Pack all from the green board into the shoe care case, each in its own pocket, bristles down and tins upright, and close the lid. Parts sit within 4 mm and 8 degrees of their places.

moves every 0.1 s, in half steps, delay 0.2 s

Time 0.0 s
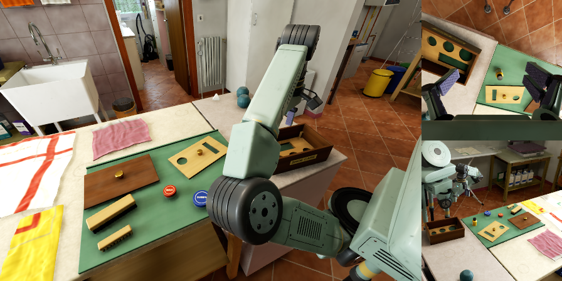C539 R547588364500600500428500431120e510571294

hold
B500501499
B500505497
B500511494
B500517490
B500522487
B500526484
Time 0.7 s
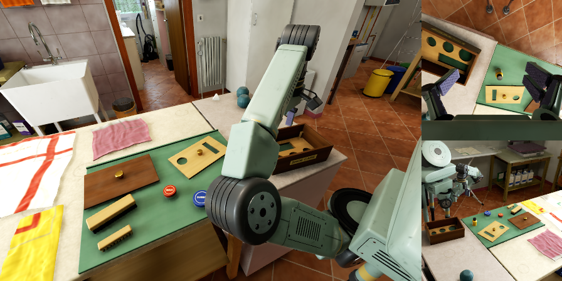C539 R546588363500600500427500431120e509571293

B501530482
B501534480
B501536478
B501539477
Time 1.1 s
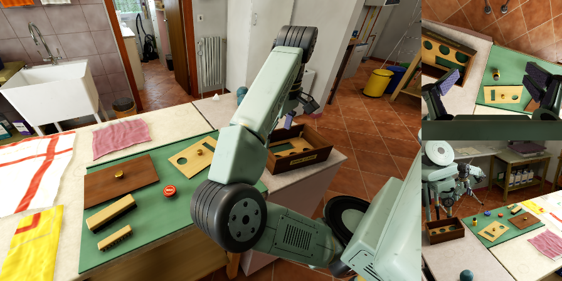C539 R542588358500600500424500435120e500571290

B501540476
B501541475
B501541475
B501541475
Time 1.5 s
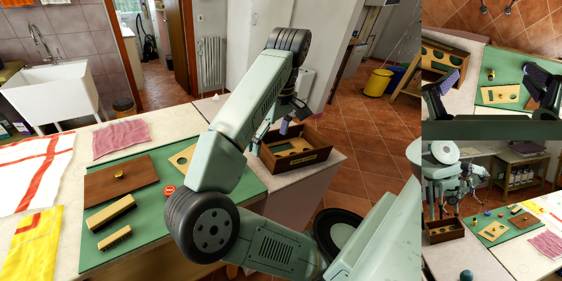C539 R536588353500600500420500440120e492571288

B501540476
B501539477
B500535479
B500533480
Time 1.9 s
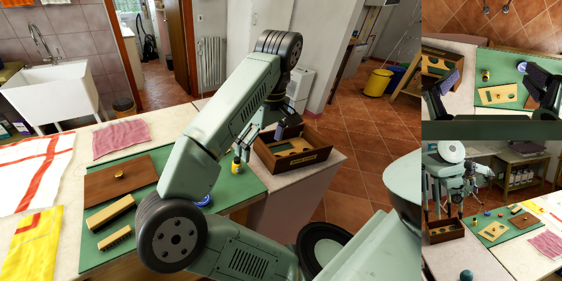C539 R530588347500600500415500447120e480571286

B500529482
B501525485
B501520488
B500516491
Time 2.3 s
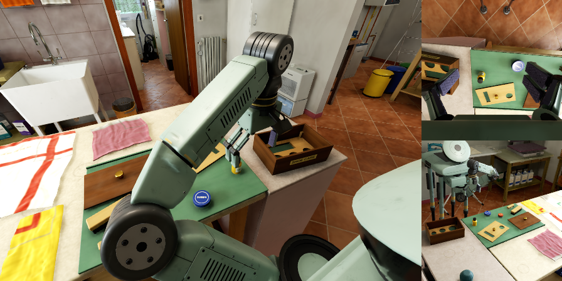C539 R524588342500600500412500452120e471571284

B500511493
hold
hold
hold
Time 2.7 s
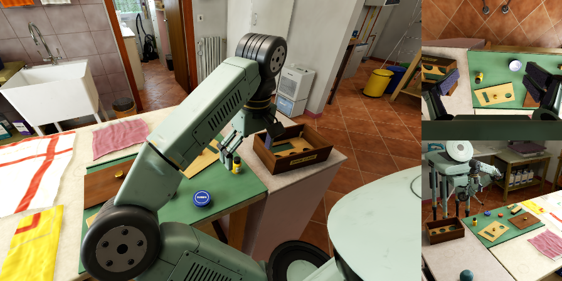C539 R521588340500600500411500454120e466571284

hold
hold
hold
R484508500500498500460
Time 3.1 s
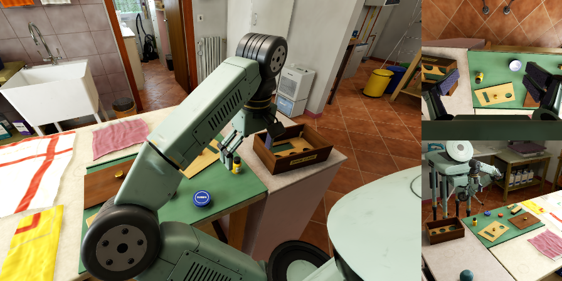C539 R521588340500600500411500455120e466571284

R464516496500496500460e486514475
R442524495500490500460e482520459
R430528495500482500460e481524451
R422530496500472500460e482526449
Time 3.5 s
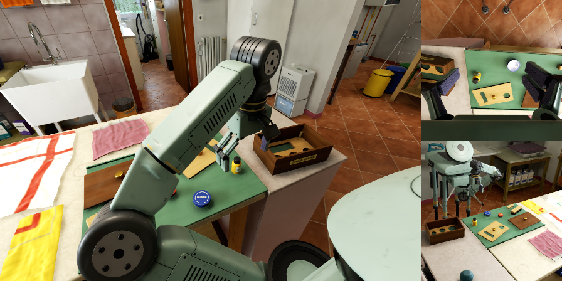C539 R516590340500600500412500452114e463574279

R422530494500464500460e486524447
R420532494500452502464e487528453
R420530494500446502500e488526458
R422528496500444500500e490524462
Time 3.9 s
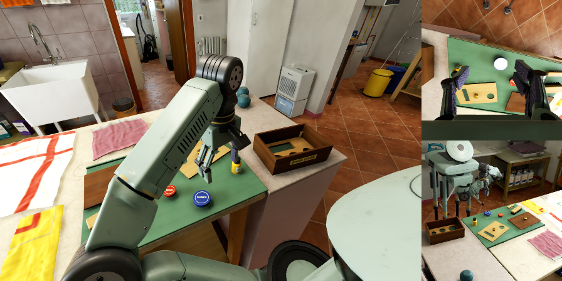C539 R501596339501600500423501436084e461578270

R426526495500446500500e493520465
R424528494500446502500
R424526494500446502500e496518471
R422526496500444502500e496518473
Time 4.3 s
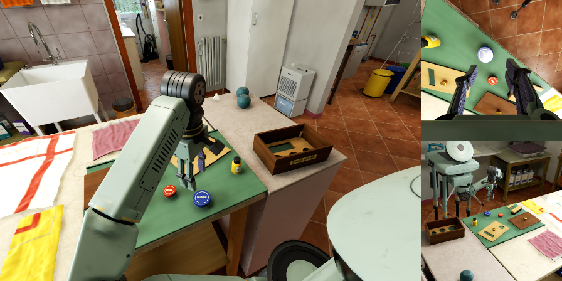C539 R482603337501600500460500408057e458585260

R420526496500444502500e502510472
R422526494500446502500e506502473
R428522495500448502500
R426522495502446502500
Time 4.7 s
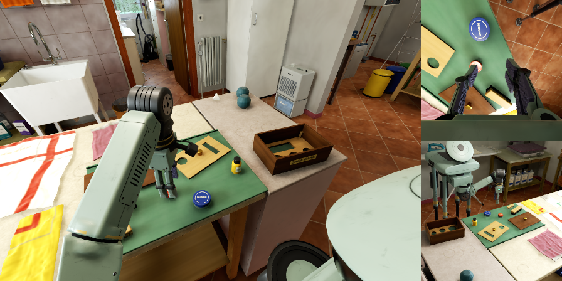C539 R466608336501600499496500400057e458587255

R420524496502444500500e495516491
R420524494500448500500
R420524496500452502500
R416524495500460502500
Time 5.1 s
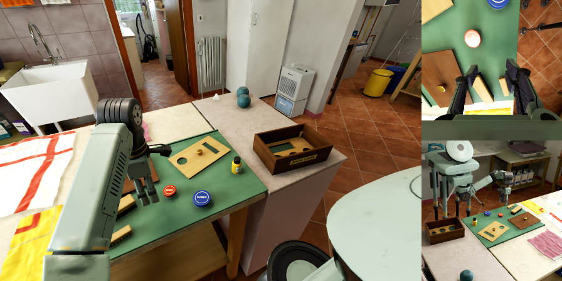C539 R449614334501600500537500407057e459589252

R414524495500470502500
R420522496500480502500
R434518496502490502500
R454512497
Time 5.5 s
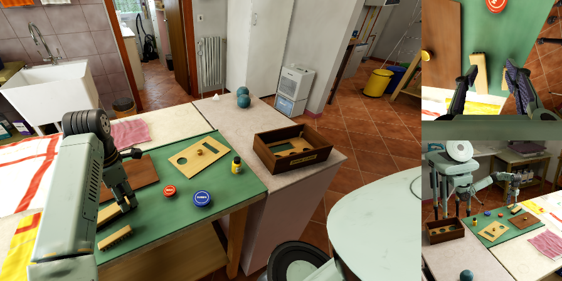C539 R431619333501600500564499423057e457591253

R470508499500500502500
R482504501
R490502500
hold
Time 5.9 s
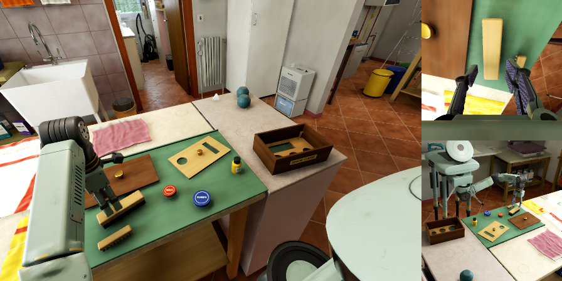C539 R420622332500600500568500426057e456593256

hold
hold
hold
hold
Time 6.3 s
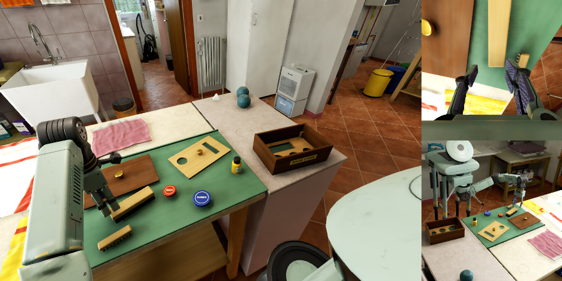C539 R418622332500600500568500426057e456593256

R515502508
R531504519
R546506527500502500500
R552508530
R545514525500502498500
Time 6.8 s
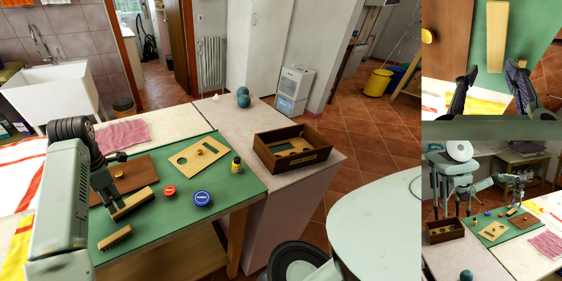C539 R423623335500600500567500426057e456593256

R530520517
R515528508
R506530503502500500479
R502524500
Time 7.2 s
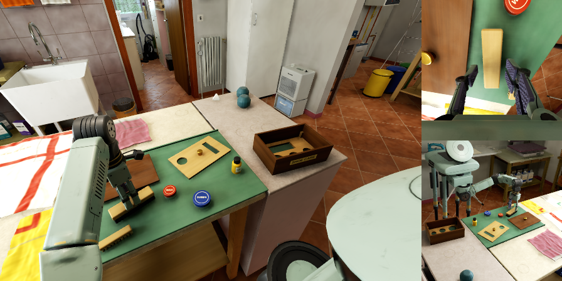C539 R431627340500600500566500425057e455593257

R500514500
hold
R500502500
hold
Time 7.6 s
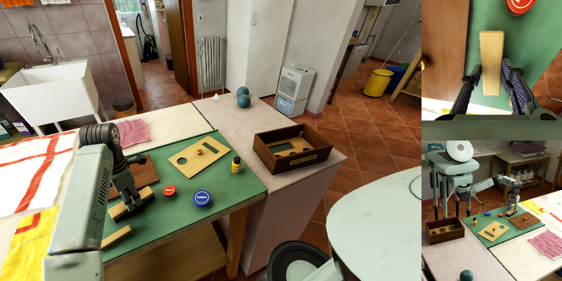C539 R432631340500600500566500425040e454596256

R500502500500500500494
hold
hold
hold
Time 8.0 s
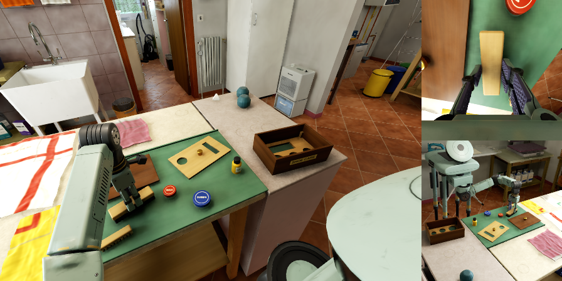C539 R432631340500600500566500425040e454596256

hold
R500486500
R500468500
R502452500
R504448503
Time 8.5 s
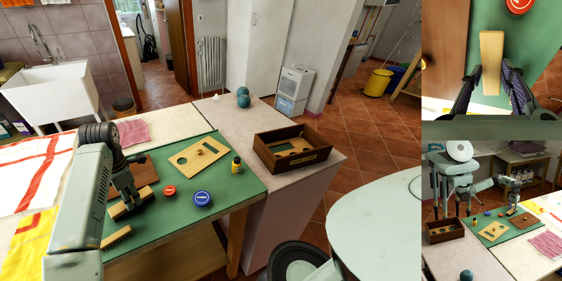C539 R432629340500600501566500425040e455595256

R507450505
R513456506
R519458509
R522462512
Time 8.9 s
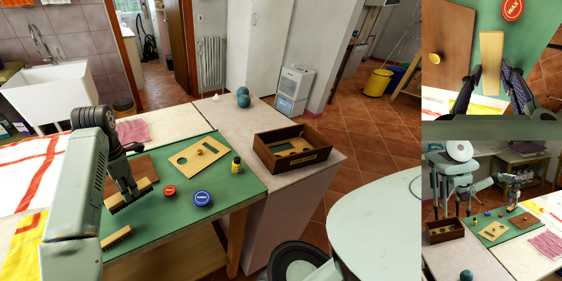C539 R433618340500600500566500425040e456590259

R528468513498502500500
R534474515e501492518
R538480518
R541486521500502498500
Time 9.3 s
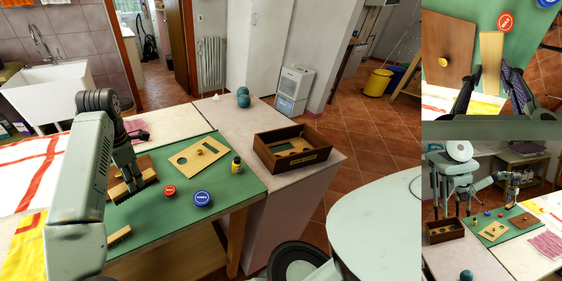C539 R438610343500600500566500425040e458586262

R543490521
R549494524500504500500
R566496531500506500500
R581496539500506500500
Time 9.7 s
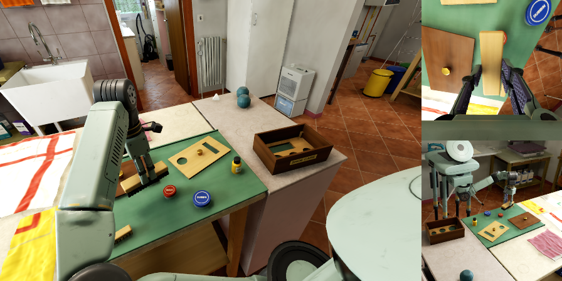C539 R449607348500600500564500423040e458583267

R592496545500508500500e499496542
R598498546502512500500
R600498546502512498500
R600496546500512498500
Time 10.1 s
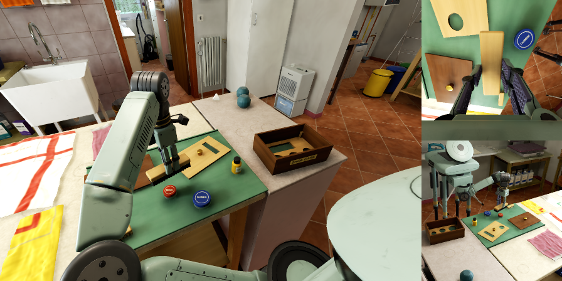C539 R466607357500600500560500420040e459582273

R602496548500512500500
R602496548500512500500
R598496548500512498500e519496574
R598496548500512498500e517508584
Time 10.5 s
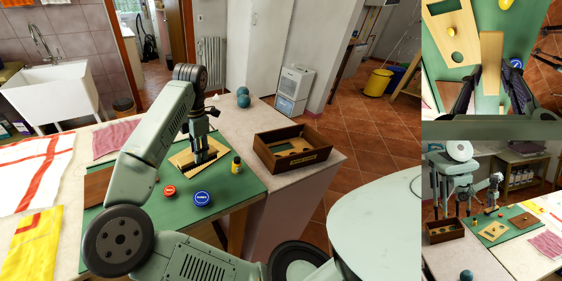C539 R488606367499600500553500415040e461578285

R598498548502512498500e526500581
R600496548502512500500e537492577
R600494546502510500500e539506587
R600496546500512500500e545508588
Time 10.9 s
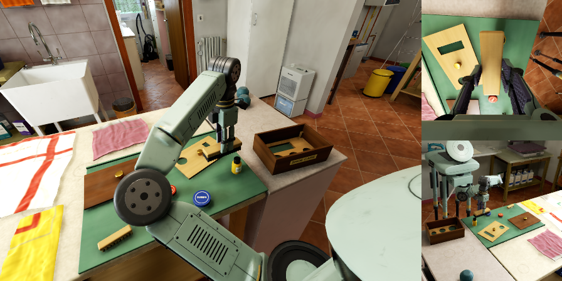C539 R510605378500600500545500410040e466577303

R600498548500512498500
R600498548502512498500
R600496548502510500500
R600496548502508500500e573512578
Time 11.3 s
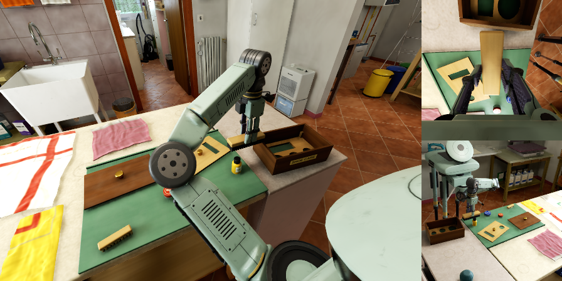C539 R532605388500600500537500407040e477577322

R600496548502506498500e575518576
R598498548502506498500
R591496542502504500500
R575496536
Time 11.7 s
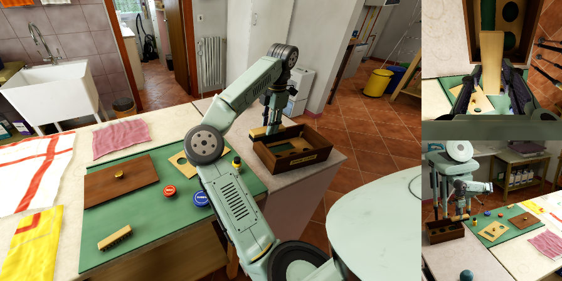C539 R553604399500600500531500405040e493578338

R551498526
R532498517
R519498509
R509500505
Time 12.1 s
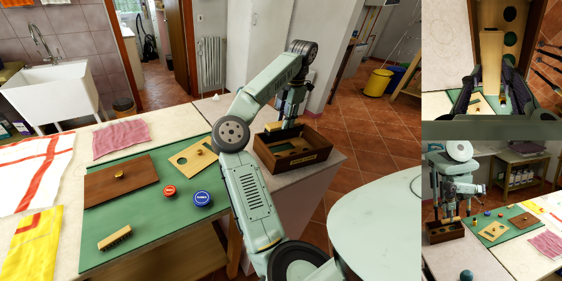C539 R568603406499600500530501405040e509578347

hold
hold
hold
hold
hold
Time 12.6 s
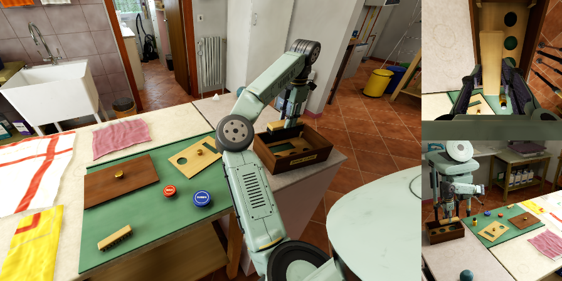C539 R570603407500600501530501405040e512578348

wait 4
R500520498
R500542498
R498556500
R498562500
R500566500
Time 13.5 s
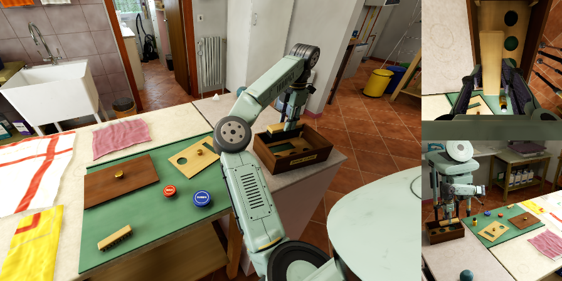C539 R570608407500600501530501405040e510580348

R500564500
R500554500500502498500
R500542500
R500528500500500500500
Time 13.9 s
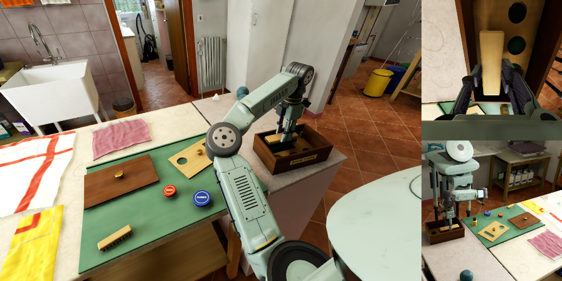C539 R570622407500600501530501405040e504585350

R500522500
R500516500
R500512500
R500508500
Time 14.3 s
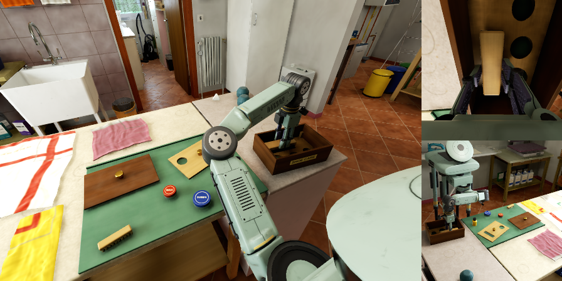C539 R570630407500600501529501404040e502589350

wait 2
R500504500500500500510
R500504500500500500503
R500492500
R500472500
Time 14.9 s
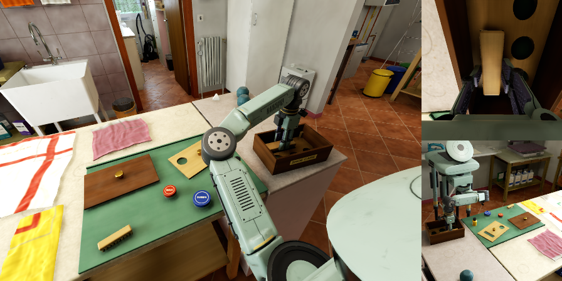C539 R570631407500600501529501404040e502589350

R500448500
R500432498
R498436498
R493448495
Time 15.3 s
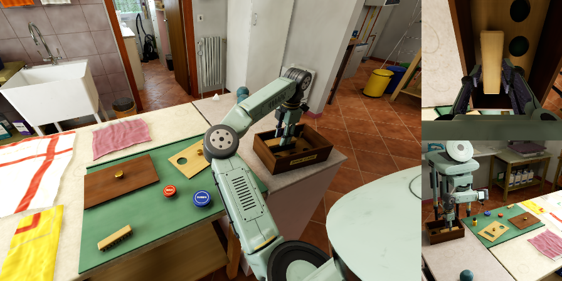C539 R570623407500600501529501404043e503587350

R485464490
R476478482
R464488474500500500532
R451498464
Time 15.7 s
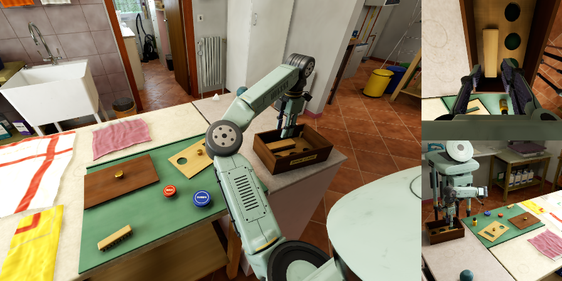C539 R568613405500600501529501404043e505582348

R437502452
R424504440
R413506432
R409506431
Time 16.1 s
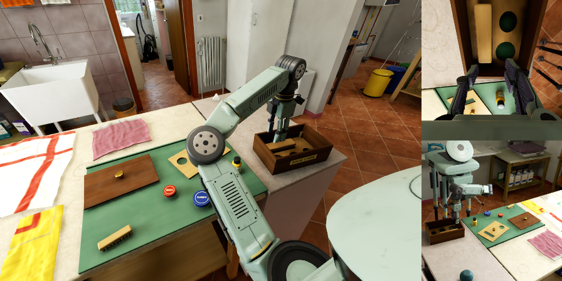C539 R556612396500600502529502404058e494581341

R411504434
R413504434496500501500
R409504431
R409506431
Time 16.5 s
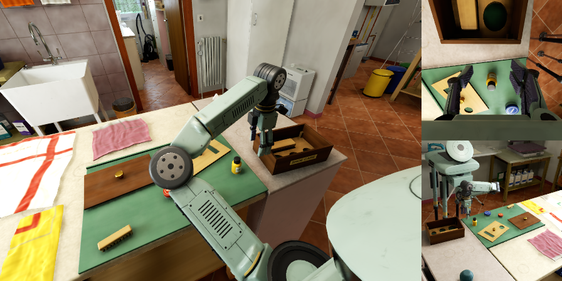C539 R537613381500600502529502404075e475583326

R411506432
R409506431e451510397
R411504432e463502389
R412504430e474496383
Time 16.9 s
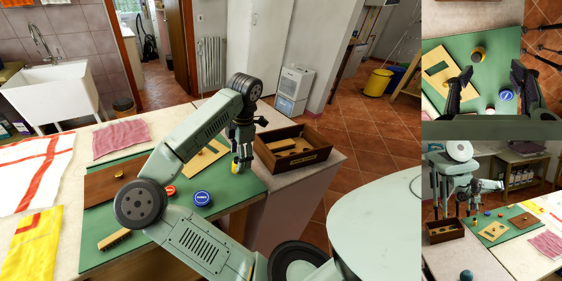C539 R518614366500600501529501404075e461589308

R415504436e480504394
R427504446e492498408
R444508457e498498423
R459510467e498506449
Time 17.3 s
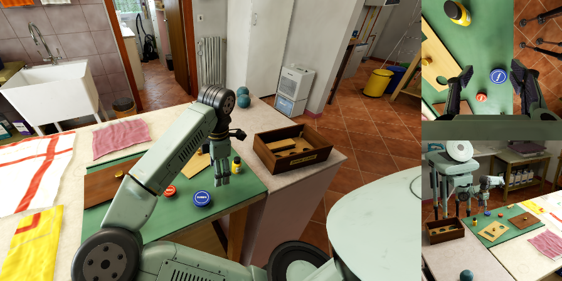C539 R499615351500600501529501404075e455590283

R469516477498500500500e498508461
R476526484e504496460
R484530487e506494464
R491530493
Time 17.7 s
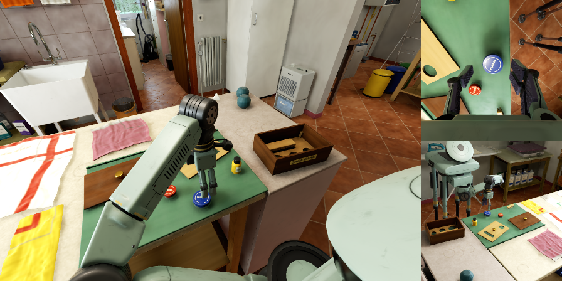C539 R491618344500600500529500404075e454591269

R496524497
R498516500
R500508500
hold
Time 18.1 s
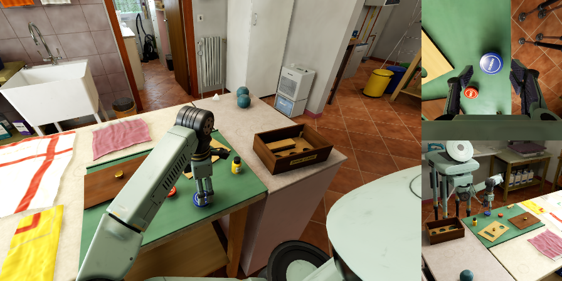C539 R489624343500600500529500404075e454591264

hold
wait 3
R498516500
R496532501
R496536501
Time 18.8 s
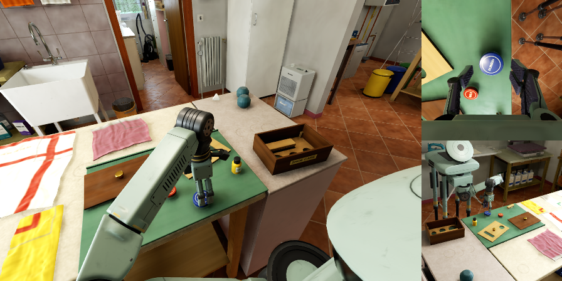C539 R489625343500600500529500404075e454592264

R498530500500500500479
R500522500
R500512500
R500506500
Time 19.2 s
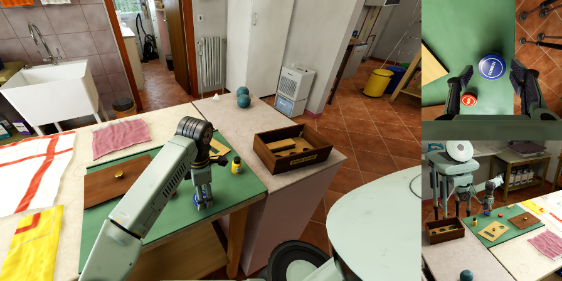C539 R488632343500600500529500404075e453596264

hold
hold
hold
R500500500500500500496
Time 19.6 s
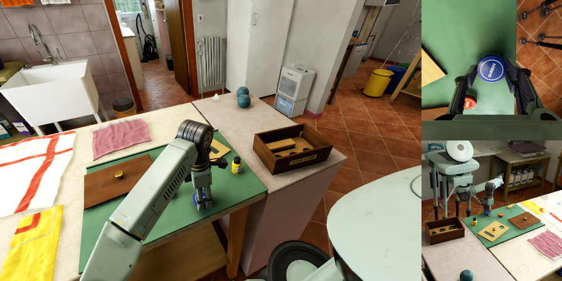C539 R488633343500600500529500404058e453596263

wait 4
R502486500
R502470500
R506460503
R509456505
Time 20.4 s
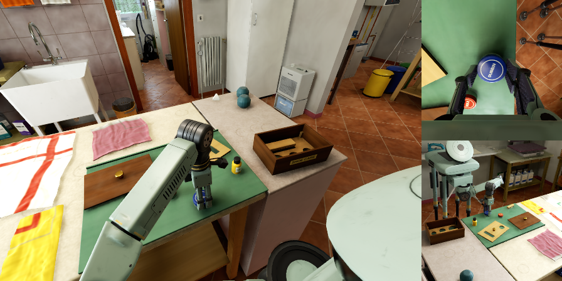C539 R488632343500600500529500404057e453596264

R515458508
R517466511500498500500
R522472514500496500500
R524478514500494500500
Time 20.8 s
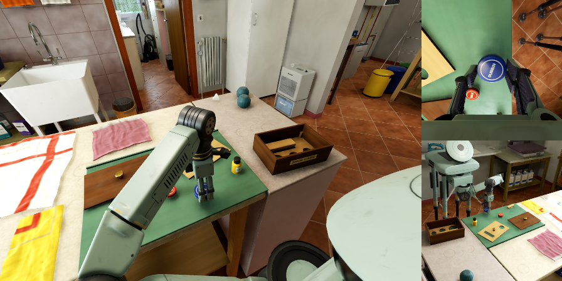C539 R490623344500600500529500404057e454591266

R528482514500492500500
R530486517500490500500
R535488522502488500500e517468521
R541490525502484500500e520466527
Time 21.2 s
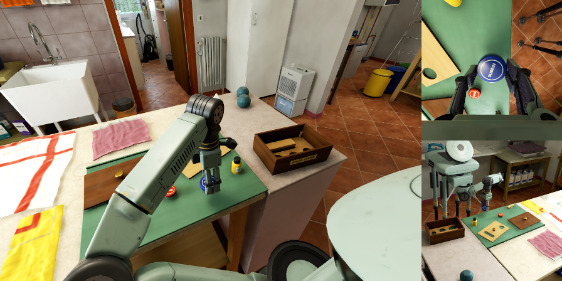C539 R495618347500600500533500406057e457585271

R552488528500474502500e515476549
R563486536500466502500e511488573
R576484546502456502500e516494592
R585482550502450502500e523496603
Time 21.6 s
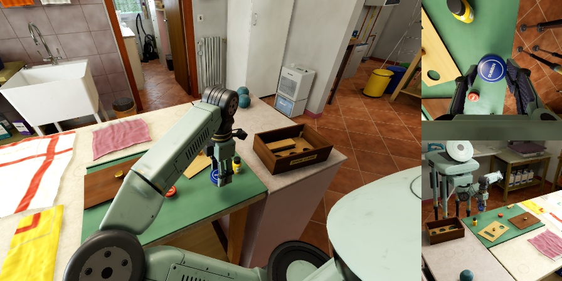C539 R505616353499600500546500411057e460579279

R587480550502448502500e532496606
R589480552504446503500e540498607
R589480552504446501500e548502607
R589480550504446501500e558494594
